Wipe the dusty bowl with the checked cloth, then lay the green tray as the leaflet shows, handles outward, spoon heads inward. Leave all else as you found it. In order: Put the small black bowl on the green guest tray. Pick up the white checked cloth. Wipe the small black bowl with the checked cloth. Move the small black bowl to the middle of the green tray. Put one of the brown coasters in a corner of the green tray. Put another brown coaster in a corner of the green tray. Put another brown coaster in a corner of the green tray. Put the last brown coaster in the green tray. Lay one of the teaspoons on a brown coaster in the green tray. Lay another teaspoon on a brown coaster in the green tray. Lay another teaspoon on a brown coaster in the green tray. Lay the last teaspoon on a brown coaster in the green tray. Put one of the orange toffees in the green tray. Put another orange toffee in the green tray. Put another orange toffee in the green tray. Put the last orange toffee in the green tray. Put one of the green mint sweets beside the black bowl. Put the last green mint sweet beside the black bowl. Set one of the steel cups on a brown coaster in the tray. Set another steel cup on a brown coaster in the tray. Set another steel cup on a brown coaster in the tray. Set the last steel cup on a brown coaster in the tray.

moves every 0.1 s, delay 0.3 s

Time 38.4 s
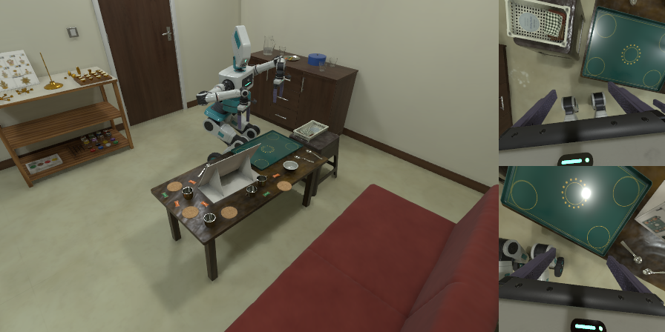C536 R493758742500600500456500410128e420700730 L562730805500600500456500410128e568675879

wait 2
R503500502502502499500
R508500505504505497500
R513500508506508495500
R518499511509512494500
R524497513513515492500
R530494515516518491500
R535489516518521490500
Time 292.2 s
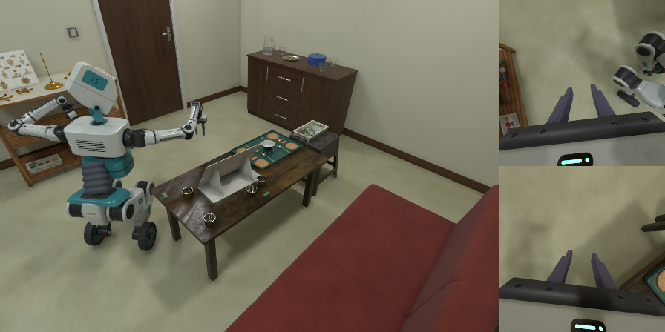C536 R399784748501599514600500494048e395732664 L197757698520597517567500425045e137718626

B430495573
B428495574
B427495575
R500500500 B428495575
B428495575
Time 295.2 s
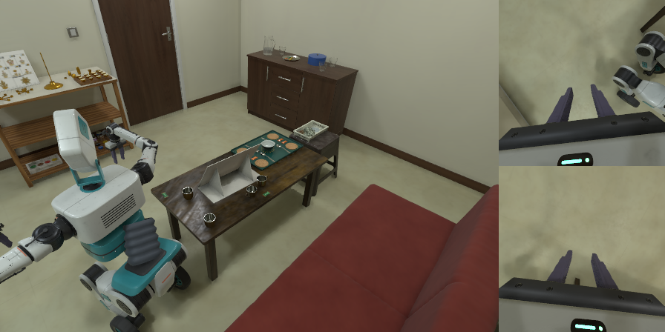C536 R284784655488599508552500585048e359732613 L232757453494597526597500523045e259718372

B500500438
R500500500 B500500446
B500500458
R499500500 B500500474
R499500500 B500500490
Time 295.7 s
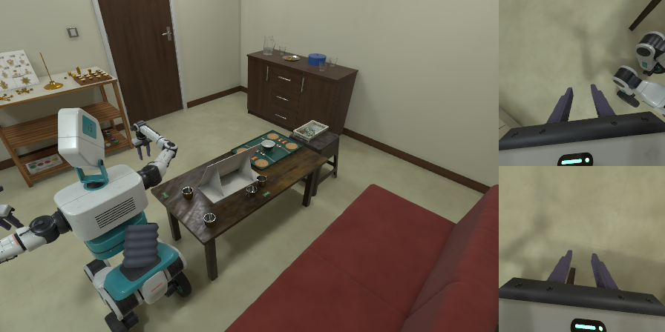C536 R332784665490599510572500569048e391732606 L230757484501597526600500498045e236718396

R498500500 L500500499
hold
hold
R500500500
hold
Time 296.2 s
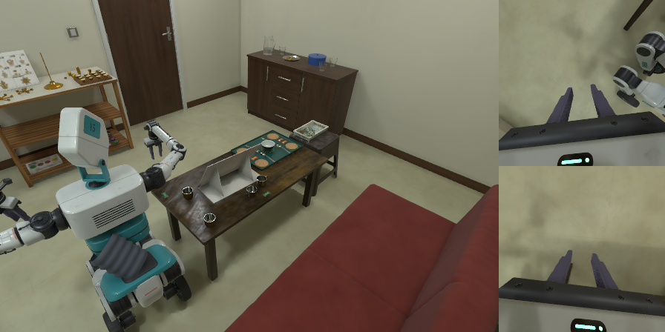C536 R340784665491599511575500566048e396732604 L230757489502597526600500493045e232718401

hold
R521484494502513501500
R543468489504526503500
R553463490504528503500
R554466493503525502500
R556467495503522501500
R558468495503521501500
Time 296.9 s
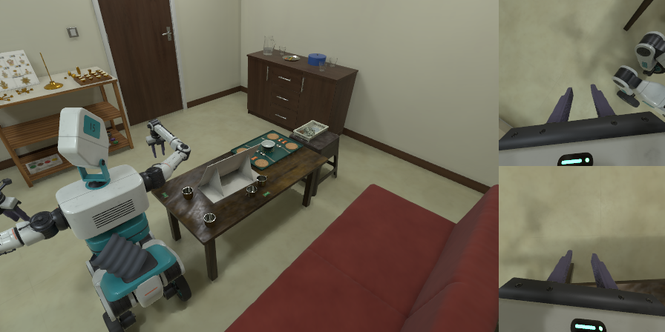C536 R352775662492598517589500545048e412729600 L230757489502597526600500493045e232718401

R557469491503521501500
R557470486503520500500
R557474483502515500500
R558477482502511500500
R559479481501509500500
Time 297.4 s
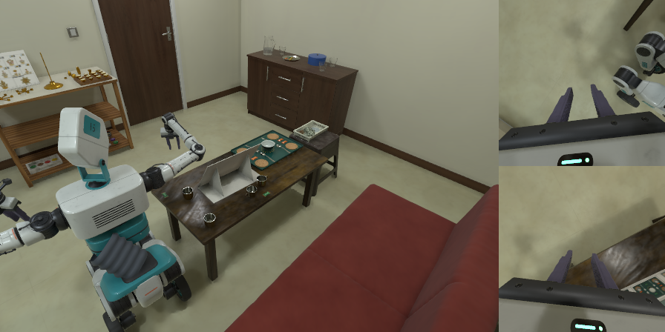C536 R383757658499596527600500505048e433721589 L230757489502597526600500493045e232718401

R559480481500508500500e528489465
R559481480501507499500e523493467
R558482479501507499500e521493465
R558483478500508499500e519480459
R558482477500508499500e516475456
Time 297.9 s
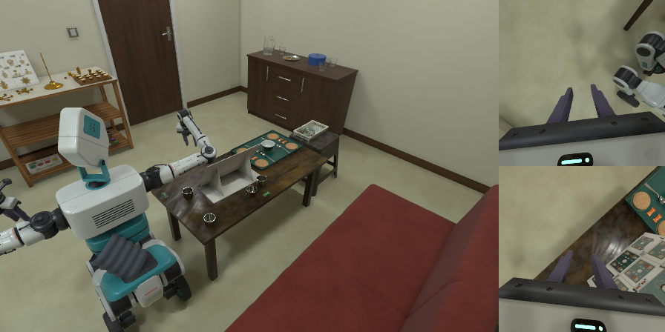C536 R415745647504595530599501485048e450714568 L230757489502597526600500493045e232718401

R558480476501507499500e512480458
R557480476502507500500e508482461
R557481475501508499500e505486466
R556481474501508499500
R556482473501508499500
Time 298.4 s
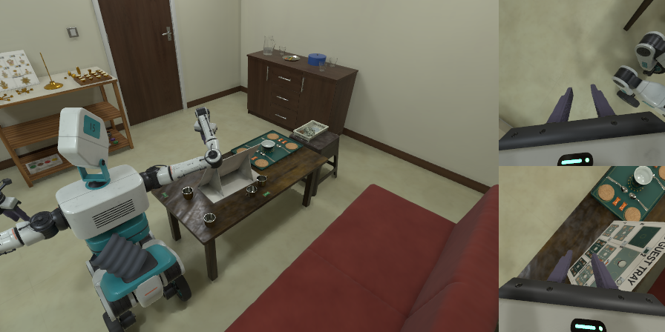C536 R447735634509595531596500471048e458703545 L230757489502597526600500493045e232718401

R556483471501508499500
R554488473501507499500
R552497475501507499500
R548515479501508499500
R544531484501508498500
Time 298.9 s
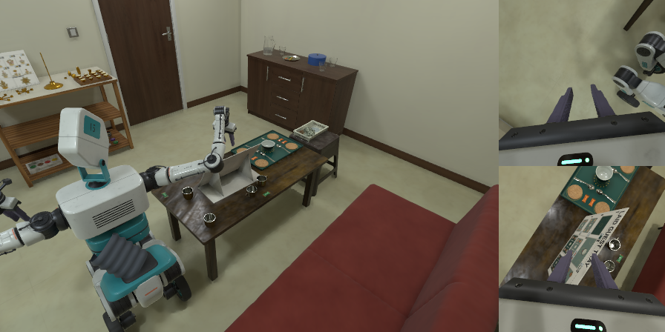C536 R478725618514594532591501458048e459701533 L230757489502597526600500493045e232718401

R539544489501508498500e506527489
R536551491501508499500
R533555492501507499500
R532555492501507498500
R531555491501507498500
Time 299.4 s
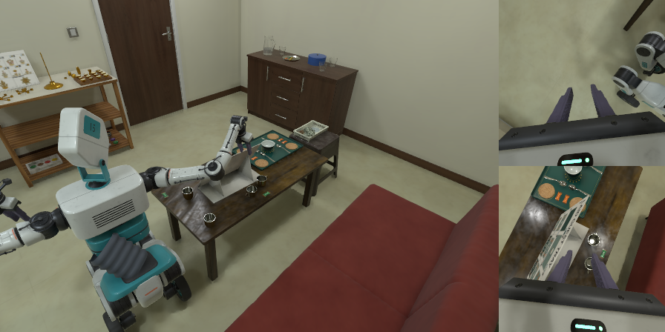C536 R504742608520593531583501444048e461712526 L230757489502597526600500493045e232718401

R531555490501507499500
R529554490501507499500
R527552490501507499500
R523544491501506499500
R519535493501504499500
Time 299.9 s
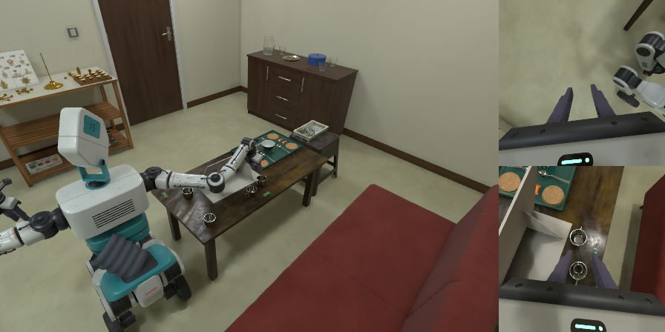C536 R520770603525592530576500434048e461726522 L230757489502597526600500493045e232718401

R512523495500503499500
R507514497
R503506499
hold
hold
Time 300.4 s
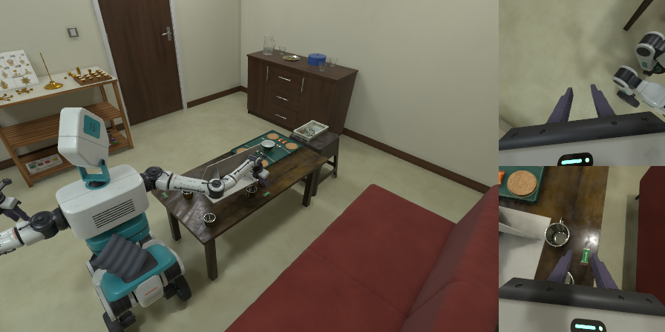C536 R530791599529591528570500428048e460733524 L230757489502597526600500493045e232718401

hold
hold
R507519500500502500500
R513536500501503500500
R510537501
R505527500
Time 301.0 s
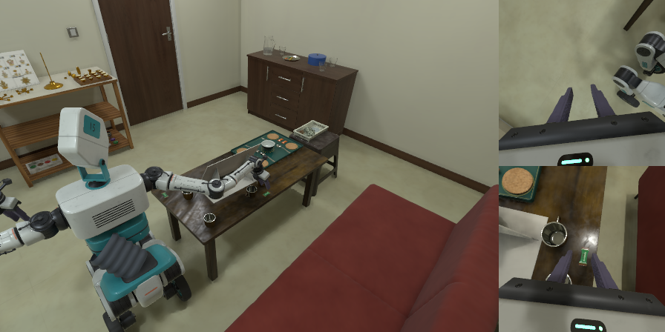C536 R533797599530591528568500427048e460735525 L230757489502597526600500493045e232718401

R502514500
hold
R500500500
R500500500500500500460
R500500500500500500460
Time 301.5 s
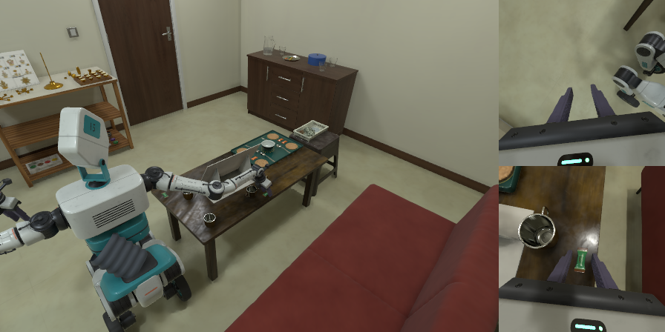C536 R535807599530591528568500426048e459740529 L230757489502597526600500493045e232718401

R500500500500500500460
hold
R500500500500500500463
hold
hold
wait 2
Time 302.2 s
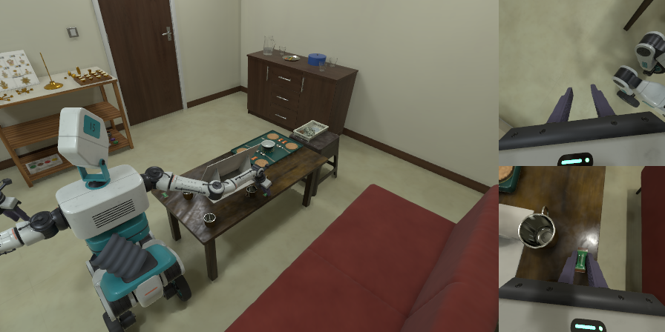C536 R535807599530591528568500426024e459740529 L230757489502597526600500493045e232718401

hold
R500483500
R498465501
R492454503499498500500
R487451505499496500500
R479448508500493500500
R471447511500490501500
R467447512500489501500
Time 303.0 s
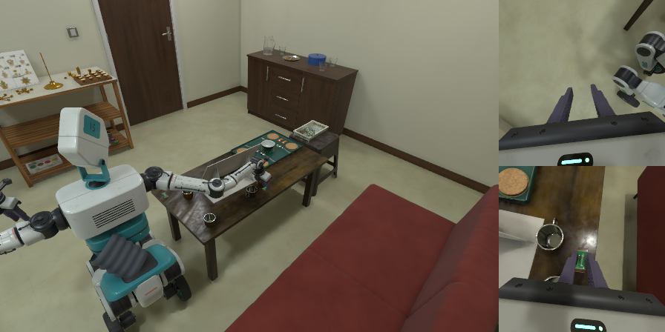C536 R532788600530591528570499429024e461732526 L230757489502597526600500493045e232718401

R464448511500490501500
R463449510500490500500
R463449509500489500500
R462449508500489501500
R460449507500490501500
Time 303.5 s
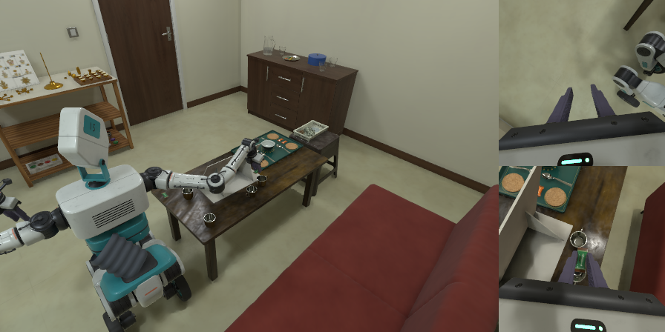C536 R513759606524591533582499443024e461721522 L230757489502597526600500493045e232718401

R459451507500490501500
R457454507500489501500
R453465509500488501500
R449477511500487501500
R446493514500486501500
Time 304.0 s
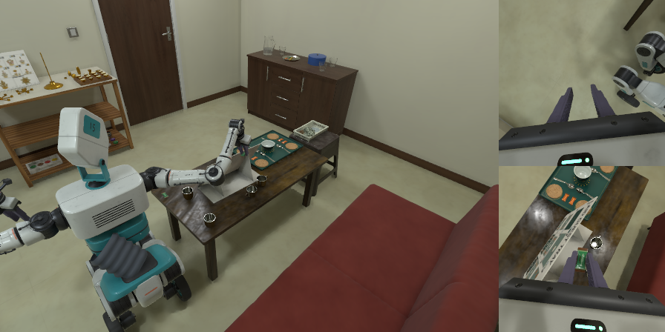C536 R491731610517591537592500460024e461709524 L230757489502597526600500493045e232718401

R442507516500485501500e500503507
R440515515500485501500e501507507
R438518513500485501500
R437519510500485501500
R437519507500485501500
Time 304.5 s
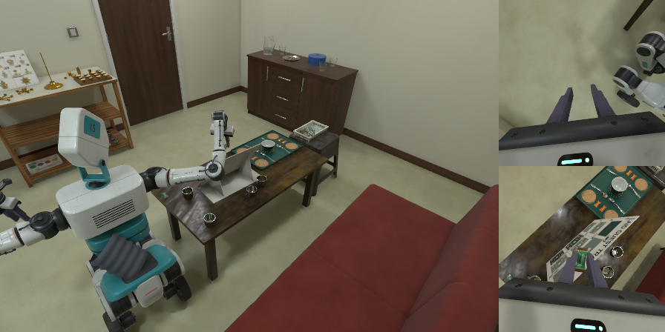C536 R457729619505591540599499488024e461709529 L230756489502597526600500493045e232718401

R437518504500485501500
R437518502500486501500
R437518498500486501500
R437517496500486501500
R437516496500486501500e495504528
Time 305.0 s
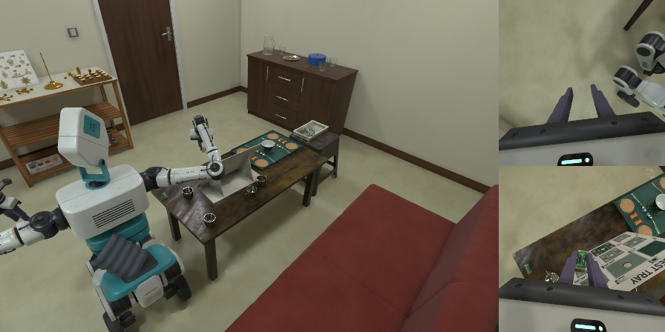C536 R426738622496591540599499513024e461712536 L230757489502597526600500493045e232718401

R438516498500486501500
R439514506500484501500
R441512514500482501500
R441510520500481501500
R440509523500480501500
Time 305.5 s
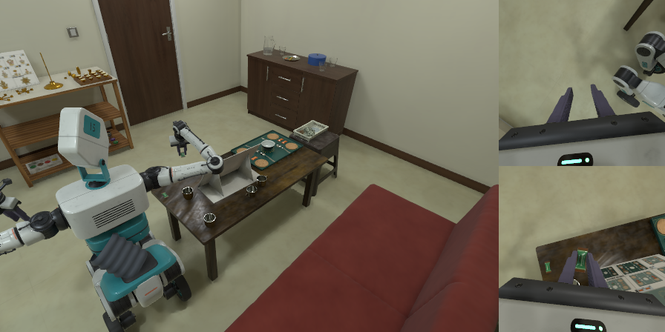C536 R392747622485591538592499540024e457713553 L230757489502597526600500493045e232718401

R439509520500478500500
R438510514501477500500
R437511507501476501500
R437512502501476501500
R437514499501479501500
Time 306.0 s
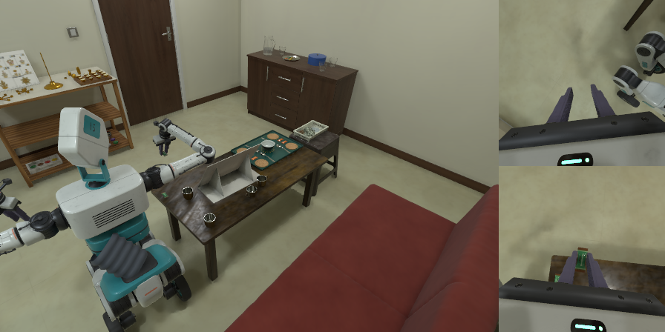C536 R355754633470592526565500576024e440718582 L230757489502597526600500493045e232718401

R438516498501483501500e455512527
R439519499501486500500e453511523
R440520500501488500500e452511519
R440522500501489501500
R440522499501489501500
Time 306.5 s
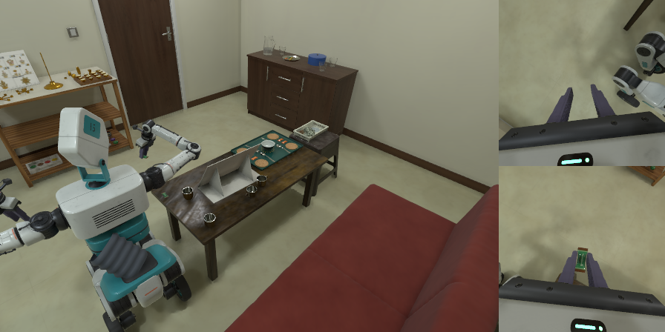C536 R323762632463592514537500593024e415726599 L230757489502597526600500493045e232718401

R441523497501489501500
R441522496501489501500
R443523496501489501500
R446522495501489501500
R454519495501491500500
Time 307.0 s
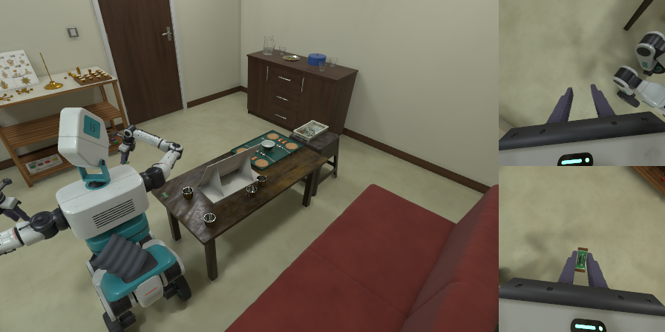C536 R287776631460592505513501599024e386732605 L230757489502597526600500493045e232718401

R464515496501493500500
R476510498501496501500
R486505499501498501500
R494502500
hold
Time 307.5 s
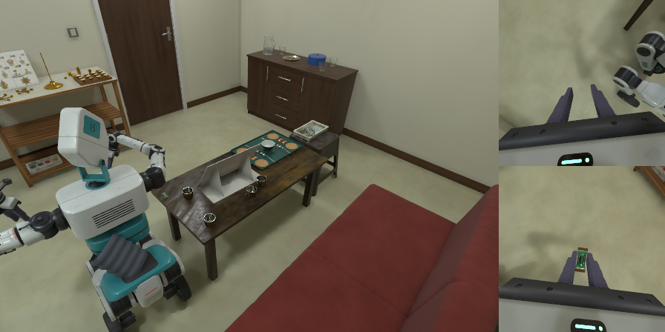C536 R267784628460592499499500600024e363735602 L230757489502597526600500493045e232718401

hold
hold
B500500504
B500500516
B500500532
R499500499 L500500499 B500500547
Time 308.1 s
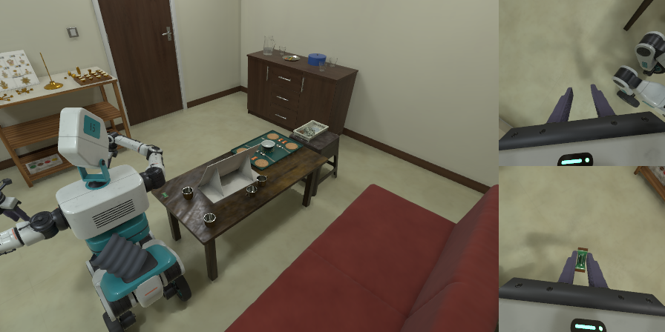C536 R265784628459591500498500600024e361735602 L230757489502597526600500494045e233718401

R499500499500499500500 B500500558
R499500499 L500500499 B500500565
B500500566
B500500563
B500500555
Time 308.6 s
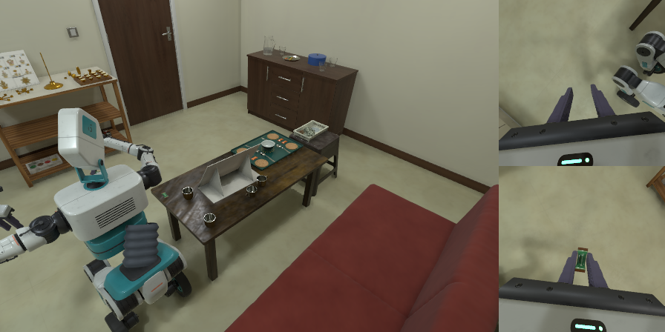C536 R242785613460591492481500598024e338735602 L230757469498597526600500510045e249718381

B500500544
B500500529
R500500501 L500500501 B500500512
R501500502 B502500499
L500500501 B507500492
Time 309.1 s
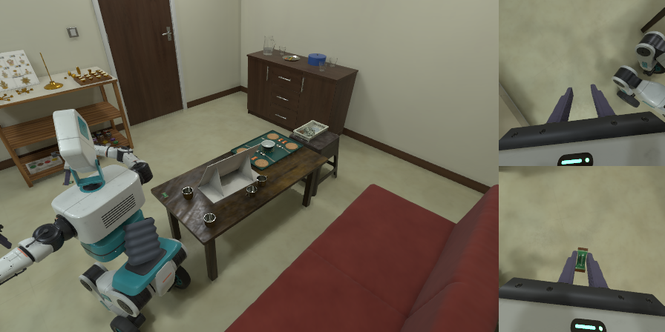C536 R216784587463591484461500592024e315735598 L235757444492596525595500531045e270718364

B513500487
B519500481
B524499476
L499500501 B529499471
R501500501500501500500 B533499466
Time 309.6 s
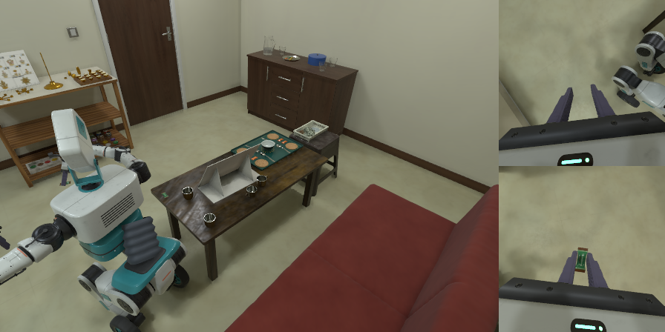C536 R215784594462591485464500593024e315735602 L229757451493596525596500528045e261718369

B538499461
B543498456
B547498451
B551498447
B555497443
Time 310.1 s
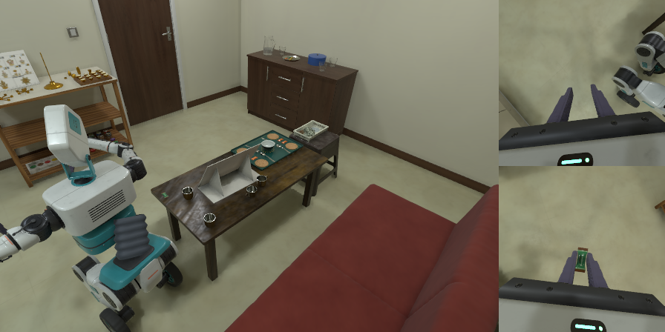C536 R216784622460591491478499598024e316735615 L209757478496597526599500514045e230718392

R500501501 B558496440
L500500501 B561496437
B564496434
B567496431
B568496429
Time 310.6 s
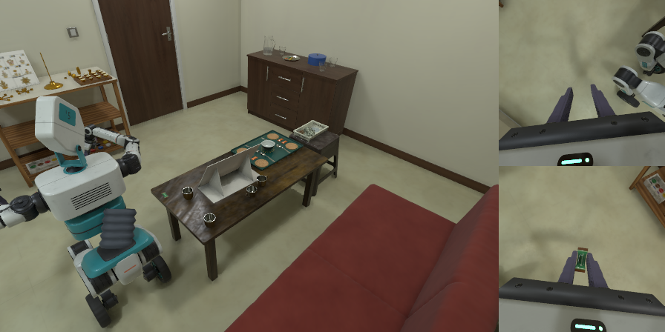C536 R224784660459591499498500600024e321735636 L189757520502597526600500494045e187718438

B570495428
B571495426
B572495425
B572495425
B572495425
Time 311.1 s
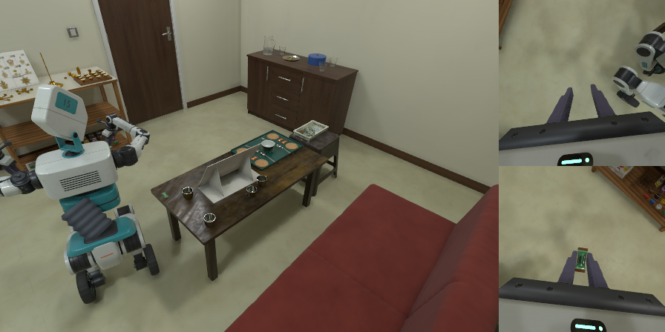C536 R246784708460591510525500597024e333735659 L174757583509597525595500467045e150718505

B572495426
B571495427
B570496428
B568496429
B566496431
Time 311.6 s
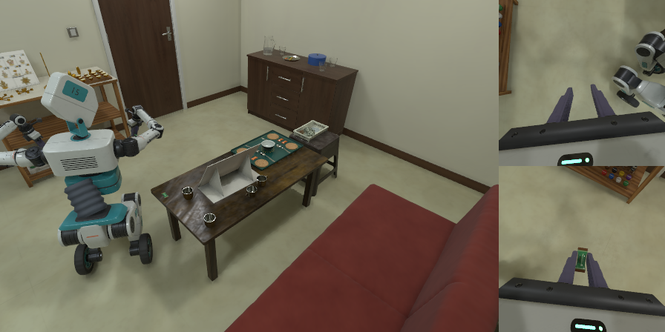C536 R283784751465591521552500586024e352735678 L178757651515597521581500442045e133718584

B564496434
B562496437
B558497440
B554497443
B551497447
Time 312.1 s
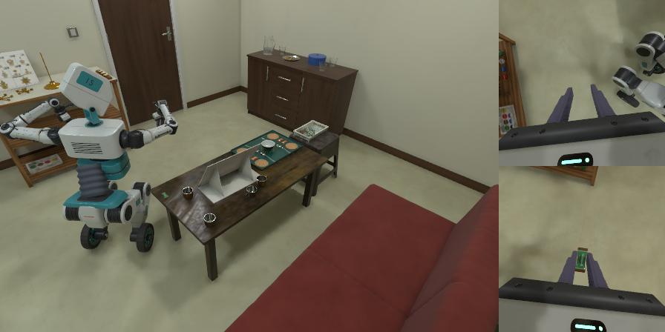C536 R326784779472591530572500569024e374735691 L199757711520597516563500422045e137718656

B547498452
B542499456
B538499461
R499500500 B533499466
R499500500 B528499471
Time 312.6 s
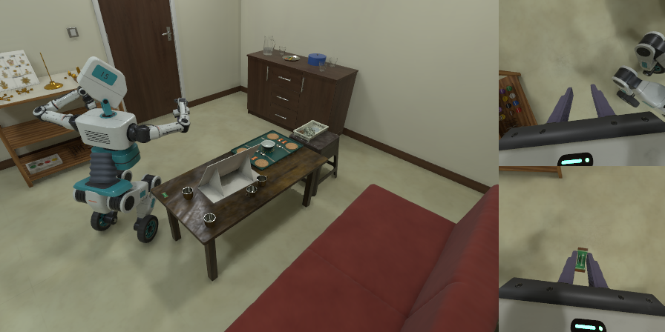C536 R367785793479591535586500551024e392735696 L228757754523597511544500410045e153718709

L499500499 B523499476
B518500482
B512500487
R499499501 B507500493
B502500495
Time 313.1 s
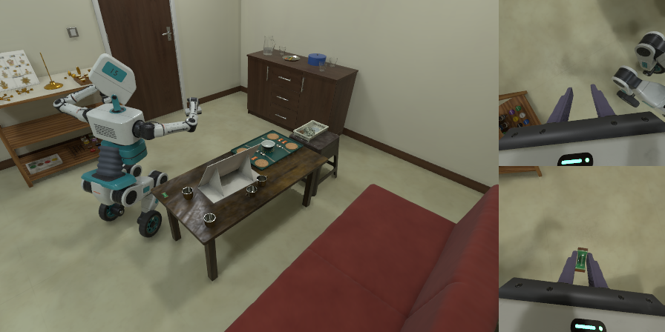C536 R386785796483591537591500542024e401735697 L244757772524597509535500406045e166718735

L499500500 B500500486
B500500470
R501501499 L501500500 B500500454
R501501499 L502500500 B500500442
R501500499 B500500436
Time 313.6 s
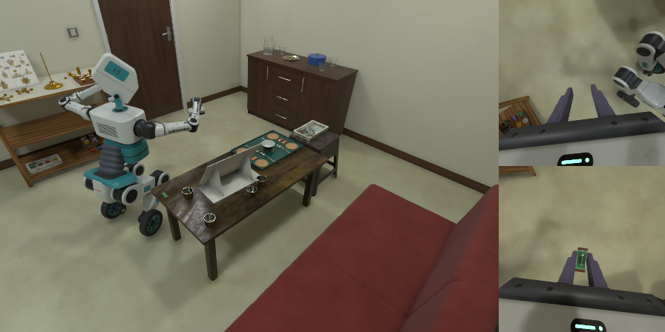C536 R393784794485591538592499538024e404735692 L250757776525597508531500405045e171718743

B501500437
B500500443
B500500453
B500500467
R500500501499500500500 B500500485
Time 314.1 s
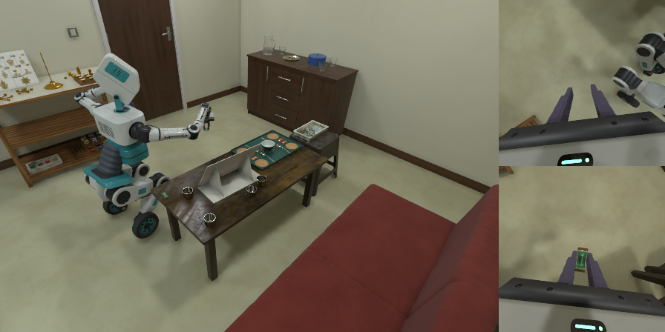C536 R422785763494591541599500514024e408735664 L279757780526597501506500400045e192718767

R499500502 L498500500 B503500497
B509500501
B516500501
B523500500
B530500500
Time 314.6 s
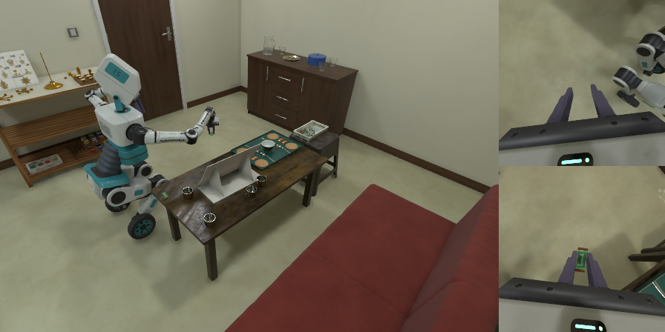C536 R429784756497591540600500508024e408735658 L287757782526597500500500400045e200718773

B536500500
B542500500
B548500500
B553500500
B557500499
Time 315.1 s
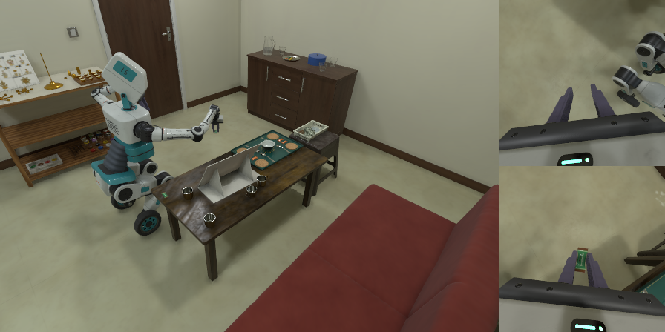C536 R439784767497591540600500508024e420735671 L297757792526597500500500400045e212718786

B561500499
B565500500
B567500500
B569500500
B570500500
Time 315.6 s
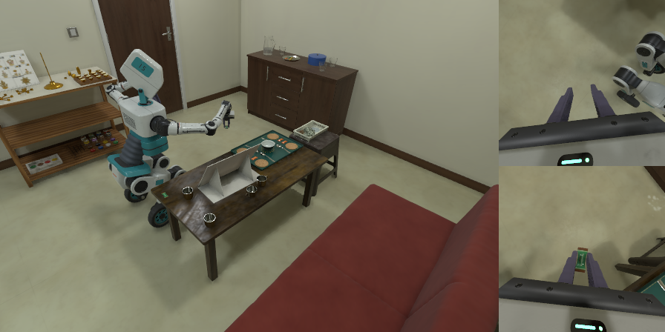C536 R462784789497591540600500508024e443735694 L320757815526597500500500400045e235718809

R500500500 B571500500
B570500500
B569500500
B567500500
B565500500
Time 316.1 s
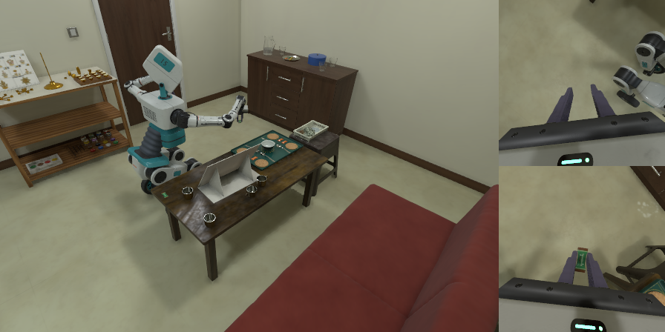C536 R492785819497592540600500508024e471735721 L350757845526597500500500400045e263718837

B562500500
B558500500
B554500500
B549500500
B543500500
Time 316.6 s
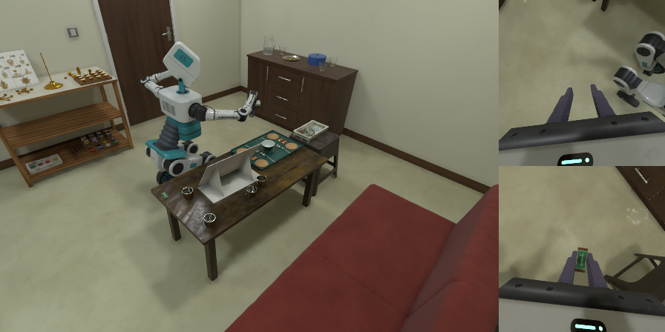C536 R515785842497592540600500508024e496735747 L373757868526597500500500400045e288718862

B537500500
B531500500
B525500500
B518500500
B511500500
